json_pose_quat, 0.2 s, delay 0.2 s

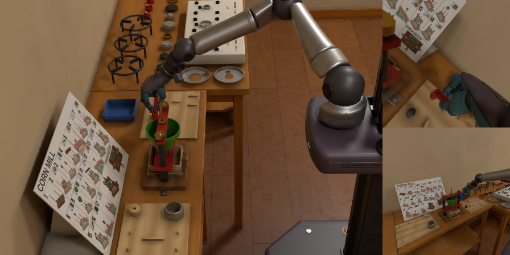R 638 -183 85, 0 0 -100, 99 11 0, 8, tips 16 34 125, 21 58 127, 3 56 126, -10 40 66, -22 39 60. Base. Camera 390 1398 1279, 6 -78 -63, -100 -4 -5
{"arm": {"position": [0.638, -0.183, 0.085], "rotation": [0.001, -0.669, -0.744, -0.001], "gripper": 0.008, "thumb": [0.016, 0.034, 0.125], "index": [0.021, 0.058, 0.127], "middle": [0.003, 0.056, 0.126], "ring": [-0.010, 0.040, 0.066], "little": [-0.022, 0.039, 0.060]}, "base": [0.000, 0.000, 0.000]}

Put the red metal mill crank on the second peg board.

{"arm": {"position": [0.637, -0.182, 0.038], "rotation": [0.001, -0.647, -0.762, -0.001], "gripper": 0.000, "thumb": [0.014, 0.057, 0.117], "index": [0.020, 0.046, 0.124], "middle": [0.004, 0.044, 0.120]}}
